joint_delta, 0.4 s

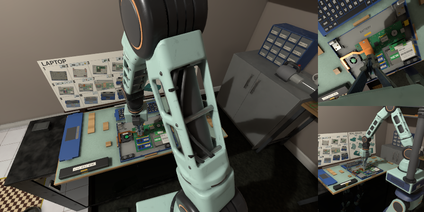R joints -20 26 -3 123 1 29 26, 422 117 68, 4 -1 -100, -16 -99 0, 0. Torso joints 408. Base. Camera -1 117 685, 67 -16 -72, -23 -97 0

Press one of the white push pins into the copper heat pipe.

R519520512483514513479500
